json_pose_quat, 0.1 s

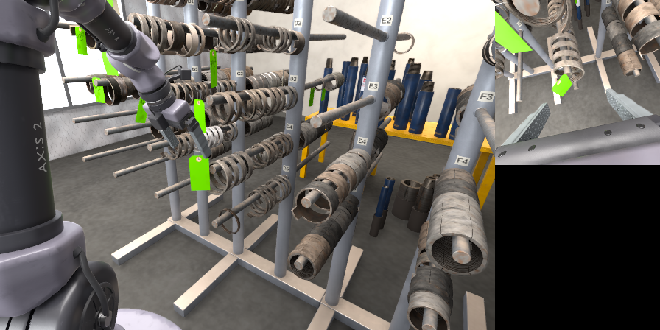R 506 -73 1071, 38 -28 -88, -60 -80 -1, 110. Camera -164 -201 1322, 91 -4 -41, -3 -100 2
{"arm": {"position": [0.506, -0.073, 1.071], "rotation": [0.074, 0.919, -0.308, 0.234], "gripper": 0.110}}

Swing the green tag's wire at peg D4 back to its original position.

{"done": true}
